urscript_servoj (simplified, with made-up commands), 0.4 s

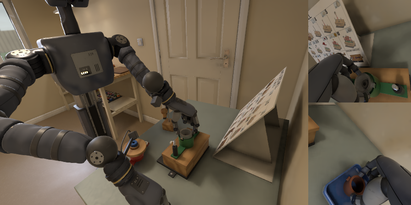R joints 71 32 -91 72 -123 41 -146, 674 -151 43, 0 0 -100, 95 33 0, 25, tips 14 20 124, 15 75 125, 6 45 63, -10 43 56, -22 42 51. L joints 44 3 -38 85 -6 -107 68, 613 94 129, -1 -2 -100, -78 -62 2, 26, tips 15 -18 125, 15 -73 125, 7 -45 63, -10 -42 56, -22 -42 51. Torso joints 743. Camera 884 -278 483, -68 59 -43, 70 70 -13
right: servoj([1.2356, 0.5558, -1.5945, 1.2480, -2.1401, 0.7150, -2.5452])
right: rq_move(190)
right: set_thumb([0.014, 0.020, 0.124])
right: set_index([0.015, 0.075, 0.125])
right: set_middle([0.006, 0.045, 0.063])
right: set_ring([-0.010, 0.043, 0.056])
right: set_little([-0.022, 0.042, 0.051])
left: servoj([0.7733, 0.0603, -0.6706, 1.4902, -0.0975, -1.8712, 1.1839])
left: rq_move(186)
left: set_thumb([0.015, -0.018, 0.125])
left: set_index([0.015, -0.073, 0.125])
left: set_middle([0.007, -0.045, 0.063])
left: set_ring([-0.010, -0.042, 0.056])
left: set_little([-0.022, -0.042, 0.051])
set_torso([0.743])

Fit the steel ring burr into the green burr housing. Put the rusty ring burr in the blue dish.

right: servoj([1.2361, 0.5567, -1.5944, 1.2500, -2.1406, 0.7168, -2.5442])
right: rq_move(230)
right: set_thumb([0.016, 0.029, 0.123])
right: set_index([0.016, 0.065, 0.123])
right: set_ring([-0.010, 0.042, 0.056])
right: set_little([-0.021, 0.041, 0.052])
left: servoj([0.7693, 0.0536, -0.6689, 1.4816, -0.1118, -1.8779, 1.2037])
left: rq_move(225)
left: set_thumb([0.015, -0.028, 0.123])
left: set_index([0.016, -0.063, 0.123])
left: set_ring([-0.010, -0.042, 0.057])
left: set_little([-0.021, -0.042, 0.051])
